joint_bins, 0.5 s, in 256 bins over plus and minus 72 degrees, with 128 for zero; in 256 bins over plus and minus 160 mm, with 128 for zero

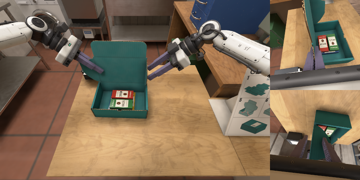R joints 73 38 -73 77 -68 66 -59, 552 -68 162, 1 70 -71, -100 2 0, 52. L joints 89 42 -102 64 141 -68 -83, 568 160 164, -2 -71 -70, -100 3 1, 3. Torso joints 385. Base. Head 0 52. Camera 145 0 548, 62 0 -78, 0 -100 0

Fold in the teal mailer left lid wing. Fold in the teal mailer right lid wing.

130 120 127 123 126 127 132 8 128 128 128 128 128 128 128 1 128 128 128 128 128 128
